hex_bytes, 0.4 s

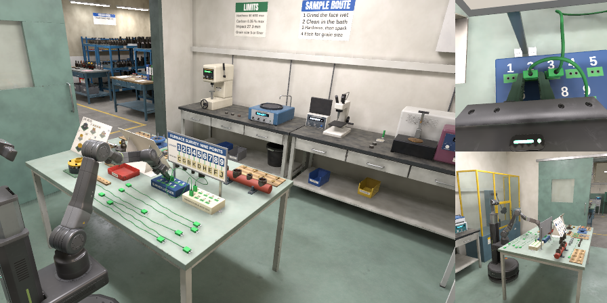R -369 872 1756, 35 82 45, 80 0 -61, 24. Base. Camera 948, 1 36 93, 100 -4 0

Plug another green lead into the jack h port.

805804741800800800B11800800800
